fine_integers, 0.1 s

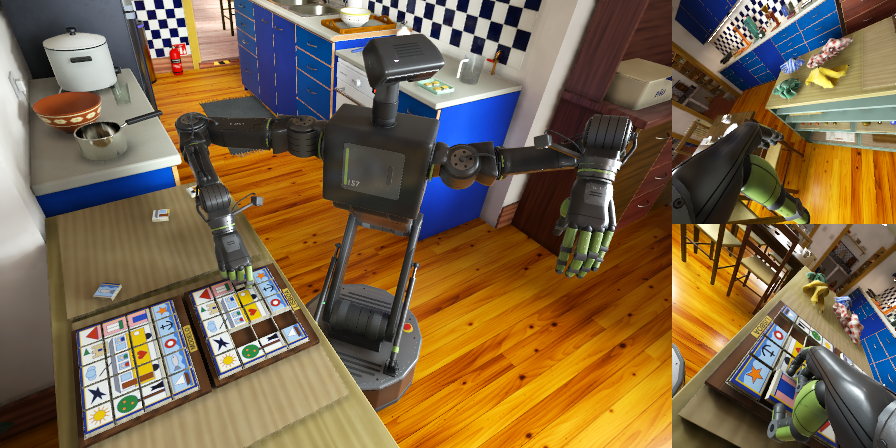R 393 -246 37, 0 0 -100, 67 75 0, 27, tips 16 19 107, 16 76 107, 7 45 62, -10 42 56, -22 41 51. L 326 430 311, 0 0 -100, -100 0 0, 96, tips 15 12 123, 21 -106 124, 4 -106 125, -13 -107 122, -28 -104 102. Base. Camera 1016 185 813, -75 -23 -62, -32 95 4
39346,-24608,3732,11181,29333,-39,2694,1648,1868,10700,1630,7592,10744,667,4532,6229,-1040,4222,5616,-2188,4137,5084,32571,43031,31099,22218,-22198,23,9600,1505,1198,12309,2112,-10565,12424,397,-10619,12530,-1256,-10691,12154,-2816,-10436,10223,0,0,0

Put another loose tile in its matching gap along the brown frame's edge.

39310,-24648,3606,11119,29358,-41,1165,1693,2982,10374,1746,6456,10402,670,4451,6284,-1060,4244,5591,-2150,4135,5078,32585,43037,31097,22217,-22196,30,9600,1504,1195,12310,2112,-10563,12425,397,-10617,12531,-1257,-10692,12153,-2816,-10435,10223,-4,-10,1
